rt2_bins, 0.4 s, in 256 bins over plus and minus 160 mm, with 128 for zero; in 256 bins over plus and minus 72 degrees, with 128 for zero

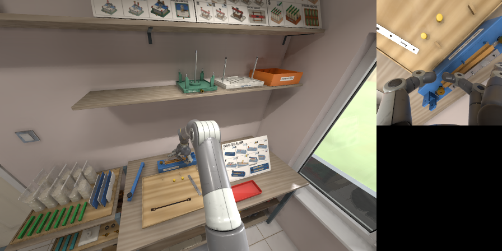R 713 -35 107, 4 5 -100, 74 67 6, 11, tips 0 -18 157, 30 123 158, 0 16 160, -30 123 158. Base. Camera 26 131 886, 81 -25 -53, -29 -96 0

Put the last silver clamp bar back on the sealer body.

0 86 117 128 128 126 173 238 128 128 128 128 128 128 128 128 128 128 129 127 128 128 128
